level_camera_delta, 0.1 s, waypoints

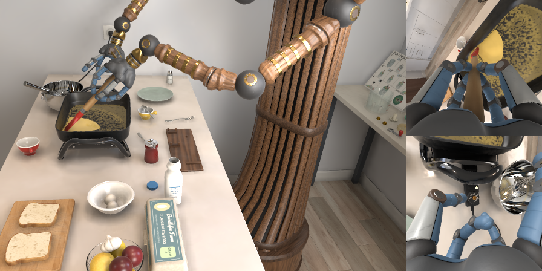R -448 706 1769, -27 88 -38, -81 0 58, 55, tips 0 -37 179, 141 0 160, 0 38 178, 26 0 113. L -370 611 1364, -69 71 -13, -13 5 99, 20, tips 0 21 178, 20 1 179, 0 -19 178, -20 0 178. Base. Camera 844, 4 49 87, 100 -8 0

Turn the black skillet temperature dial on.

R501499500500498500501t500499500i499500500m500501500r500500500 L540490520500501499485t498488494i479500489m501520489r521499488 B500500500
